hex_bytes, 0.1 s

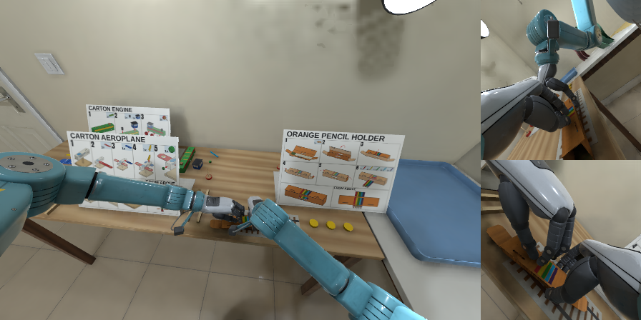R 46 537 293, 0 100 0, -4 0 100, 40, tips 15 14 125, 21 69 126, 4 70 126. L -12 516 281, 50 86 2, -86 50 -3, 2, tips 16 -39 124, 21 -55 125, 4 -56 125. Base. Head 3 41. Camera 570, 0 66 75, 100 0 0

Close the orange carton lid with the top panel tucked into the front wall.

80780080E8E180C7E088A7FE7E280080080D80080080C800800800800800800800E37800800800800800800800800800800800800800800
